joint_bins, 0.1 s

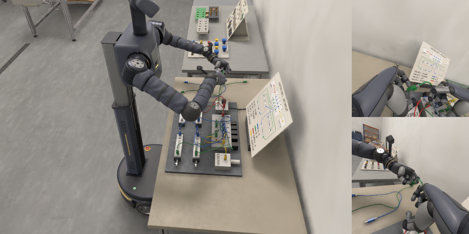R joints 65 22 -88 103 58 -33 38, 437 141 188, -19 42 -89, 59 77 24, 16, tips 17 25 106, 17 69 108, 6 43 74, -10 40 66, -22 39 59. L joints -6 56 -11 110 108 -27 19, 483 220 201, 9 -93 -35, -99 -11 5, 2, tips 18 -34 106, 19 -57 108, 7 -45 62, -10 -43 56, -22 -41 51. Torso joints 780. Base. Camera 508 -1379 1250, -16 73 -66, 98 17 -4

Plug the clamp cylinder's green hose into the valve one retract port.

124 120 138 127 105 114 152 49 127 127 128 128 127 128 128 128 128 128 128 127 128 128 128 128 128 128 128 128 128 128 0 128 128 128 128 128 128 128 128 128 128 128 128 128 128 128 128 128 128 128
